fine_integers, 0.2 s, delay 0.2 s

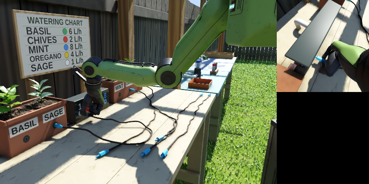R 582 -305 29, 34 35 -87, -32 -83 -46, 4, tips 17 32 107, 18 60 108, 7 43 69, -10 41 61. Base. Camera 308 523 370, 7 -96 -26, -100 -7 0
58174,-30516,2892,-26282,5484,-3749,428,1690,3244,10688,1826,5998,10819,655,4347,6924,-995,4062,6118,0,0,0

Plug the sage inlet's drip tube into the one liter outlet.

57598,-30088,2787,-26071,5848,-4289,0,1802,3766,10431,1931,5397,10561,650,4381,7153,-1002,4043,6353,-6,-2,1
